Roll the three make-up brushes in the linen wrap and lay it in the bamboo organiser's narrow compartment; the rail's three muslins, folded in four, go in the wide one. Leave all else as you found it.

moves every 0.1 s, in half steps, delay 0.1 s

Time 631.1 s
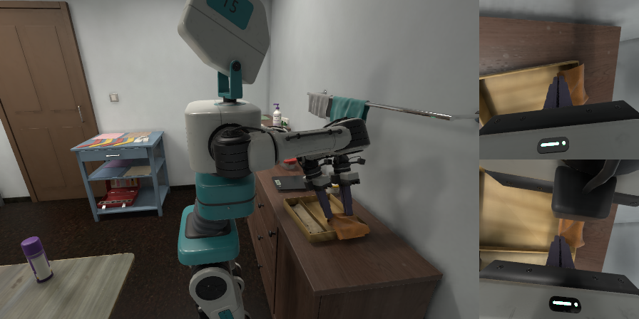C520 R589637437533590473519465408002e572541390 L610637441513594468520466408003e545573514

R493526527 L495526528500502502500
R495524530500500502500 L493524527
R495520530500500502500 L493522529500500504500
R493514523500502502500 L495514524
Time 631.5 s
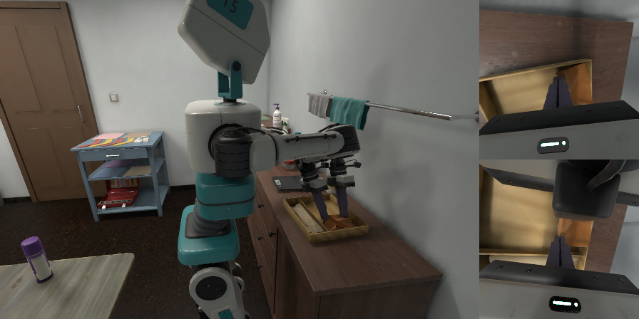C520 R588642443532591472519465408002e569547396 L609642448512594468519466408003e543575518

R496508516500502502500 L498508516500500502500
R499504508 L497504508
hold
hold
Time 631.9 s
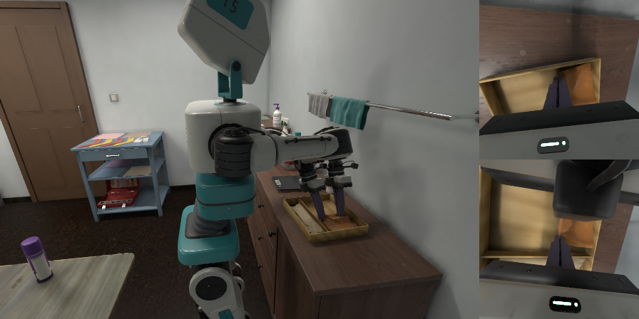C520 R587644446530591471518465408002e568548399 L608644451511594468520466408003e542575519

hold
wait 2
R499500506
R497500512500500500511 L500500502500502500510
R497500510
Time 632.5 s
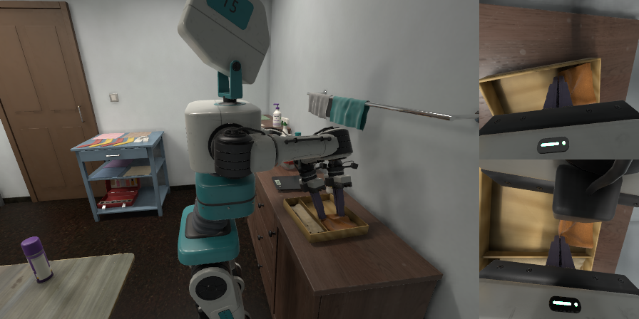C520 R587644447530591472518465408002e568548400 L608644451510594468520466408003e542575519

R500498504500500500512 L500498502500500500511
L500498502
R500496502 L500496502
R499492506 L499492506
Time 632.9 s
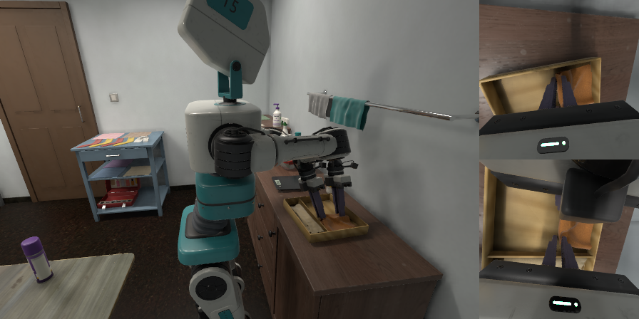C520 R587644448530591472518465408014e568548400 L608644451510594468519466408014e542575519

R499490510 L499488510
R496490514 L498490514
R496490516 L496490518500500500503
R496486520500500500503 L496486520
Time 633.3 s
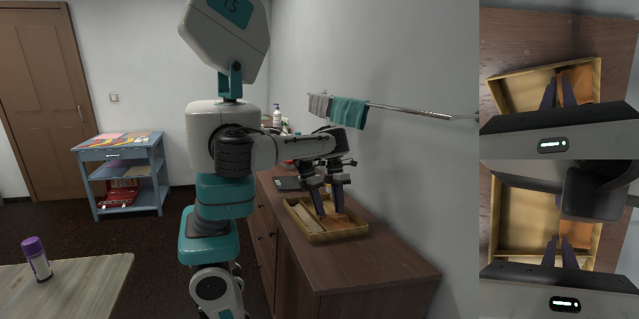C520 R586641450530591472518465408014e567548402 L607641454510594468519466408014e541574522

R496482522500500500506 L496482522500500502506
R496476520e495500508 L496476520
R496470516502500500508e500500500 L496470518500502500500
R494478499508506499500e513496477 L496474522502508496500e492490517
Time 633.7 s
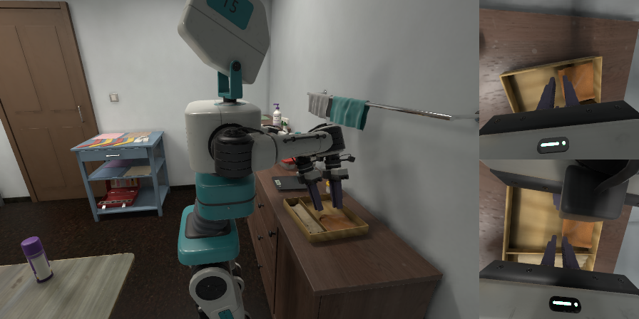C520 R585637455530591472519465408022e566547404 L607637458510594467519466408020e540571526

R492486481514512498500 L493482525505516494505
R491488469521518496500 L490484533509522493500
R492486465525522495504 L488478537509526489503
R492484463527522495500 L486478539509528489500
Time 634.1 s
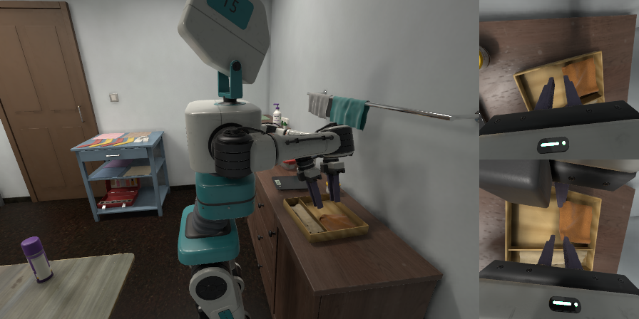C520 R584633450530593480508477403026e572544391 L605632465511595471505470405028e537569531

R492482467527522495500 L488476537509528489503
R493480471527524497500 L488474535511528491500
R495480475527524497504 L486474533511528491500
R496480479527522497500 L487474529509528489500
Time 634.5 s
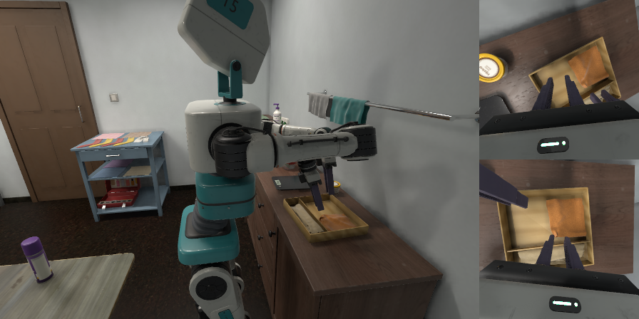C520 R582629443532595495490499401030e575541375 L602626473513596475482478404031e534565536

R498480486523522496500 L487476525509526489500
R501486494512514499500 L492484515505516494500
R500496500504504500500
L502500500500500500500
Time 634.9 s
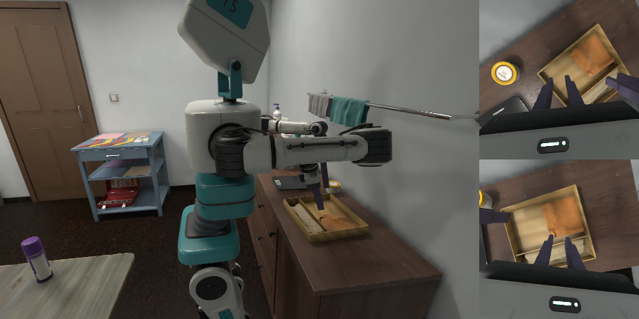C520 R581625441533594504477513403030e576540368 L600622477515596478466484407031e531563540

hold
R500498498500502500500 L500498502500502500503
R502488496508512501500 L493488511505512494500
R505478494516524504503 L488476521509522489504
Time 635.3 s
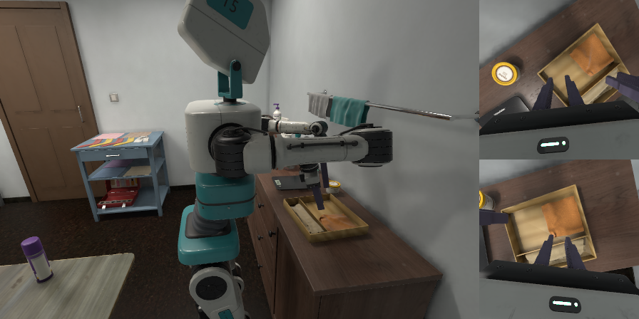C520 R581625441533594505475514404030e576540366 L600622478516596478464485408032e531562541

R505472492518530504500 L483470524509528489500
R507470493518530504505 L483470524509528489500
R509470495518530504500 L485468523509528489500
R511468495520530504500 L486468521509528489503
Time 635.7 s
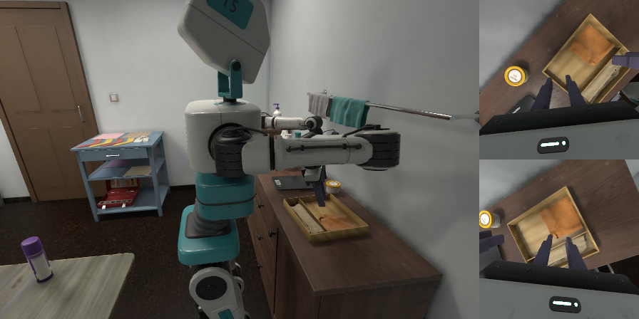C520 R583618439532594510454525415035e576540359 L596615483521596482445496417035e526558546

R511466495520530504500 L486468521509528489500
R510466497518530504503 L488466521509528489500
R510464499518530504500 L488464521510528487500
R510464499518530504500 L490466521510526487500
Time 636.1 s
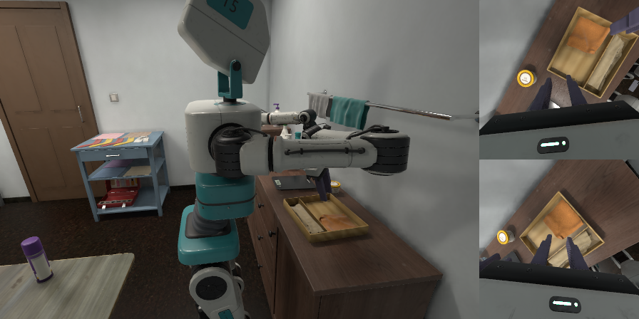C520 R585611438533593516435535432038e575539353 L593607488526595484428508431038e521555550

R512464497518530504500 L494464519509526489500
R512462499518530504500 L496460520509526489503
R514452504518528504500 L495444526513524489500
R515440510518528502503 L496428534515522492500
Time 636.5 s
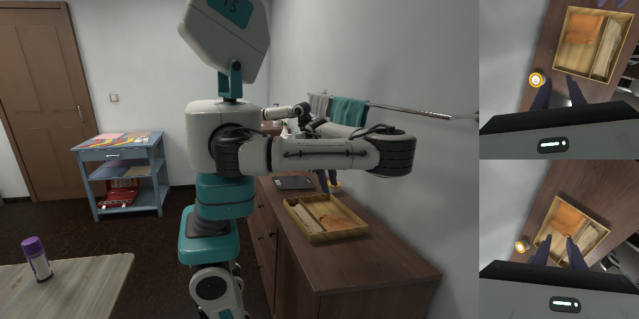C520 R588602438534591522421540455038e574537349 L592598492532594485417520448038e516551553

R518428522518526502500 L498422534515520492500
R518420536516524502500 L500420532515518490500
R519418546512522499500e502458538 L503420530515518490500
R519418550512520499500e499454544 L503420527515518492500
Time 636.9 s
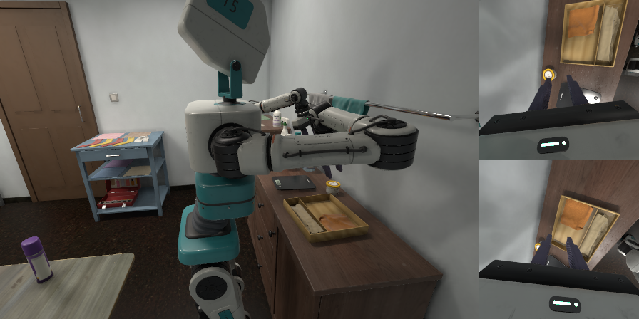C520 R592585444538589526413544477041e574530353 L591580500538592491412533464041e515544554

R517418550514520500500 L505418525517518492500
R517418548514520500500 L506416519515518490500
R519418542512518499500 L506416515511514489500
R520414538510516497500 L509416513507506491500
